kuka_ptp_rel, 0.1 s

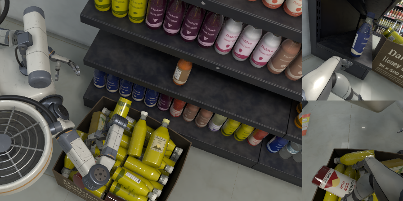R joints 38 75 -61 128 93 -99 -51, 173 -282 315, -31 -56 -77, -46 79 -39, 89, tips 15 -6 124, 20 95 127, 4 101 125, -12 102 122, -27 97 106. L joints -30 46 -9 70 -35 55 111, 224 252 136, -8 -81 -58, -99 12 -4, 96, tips 15 12 123, 21 -106 124, 4 -106 125, -13 -107 122, -28 -104 102. Torso joints 10. Camera -1 -782 1838, 30 37 -88, 89 -43 13

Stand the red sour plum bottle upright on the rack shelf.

R: PTP_REL {A1 -1.55, A2 1.19, A3 -0.85, A4 -0.76, A5 -1.38, A6 2.05, A7 -1.99}
R: GRIP(87.7)
